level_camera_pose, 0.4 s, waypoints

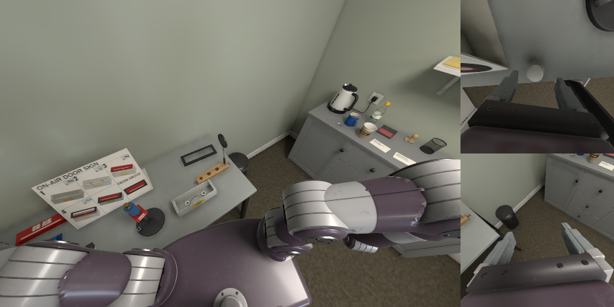R 391 614 243, 19 64 74, 98 -10 -16, 94. L -512 837 6, -1 100 0, 94 1 33, 74. Base. Camera 926, 0 79 62, 100 0 0
R598653311519564574598490484094 L372709251499600500594501533074 B500500500

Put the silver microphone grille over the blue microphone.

L371722251500600500594500534074
